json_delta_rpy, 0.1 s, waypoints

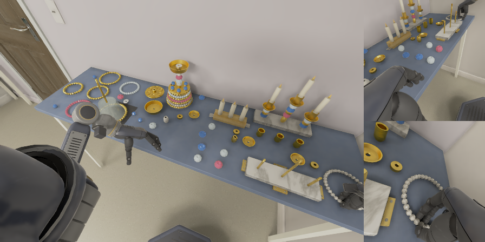R 448 -452 15, 0 0 -100, 94 -35 0, 10, tips 15 33 125, 24 57 126, 7 58 126, -10 40 66, -21 39 59. L 324 262 94, -31 -37 -88, -77 64 0, 96, tips 15 12 123, 21 -106 124, 4 -106 125, -13 -107 122, -28 -104 102. Base. Camera 104 28 629, 60 23 -76, 36 -93 0

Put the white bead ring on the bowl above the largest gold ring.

{"right": {"position": {"x": -0.4, "y": 0.1, "z": -0.7}, "rotation": {"roll": -0.2, "pitch": -0.2, "yaw": 0.2}, "grip": 0.00, "thumb": {"thumb_x": 1.0, "thumb_y": 11.9, "thumb_z": -2.7}, "index": {"index_x": -0.6, "index_y": -1.2, "index_z": -1.7}, "middle": {"middle_x": -0.5, "middle_y": -5.3, "middle_z": -2.3}, "ring": {"ring_x": 0.0, "ring_y": 0.0, "ring_z": -0.9}, "little": {"little_x": 0.6, "little_y": 0.1, "little_z": -0.6}}, "left": {"position": {"x": 0.0, "y": 0.8, "z": -0.2}, "rotation": {"roll": 0.0, "pitch": -0.5, "yaw": 0.0}}, "base": {"forward": 0.0, "left": 0.4, "turn_left": 0.0}}
